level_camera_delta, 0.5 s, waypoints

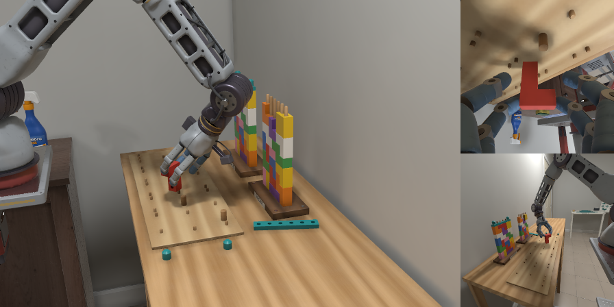R -139 453 1116, -53 79 30, -49 0 -87, 60, tips 19 -38 147, 18 38 146, -18 30 148, -18 -29 148. Camera 1386, -1 35 94, 100 4 0

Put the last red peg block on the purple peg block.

R501519502503499501501t500500500i500501500m500488498r500512498
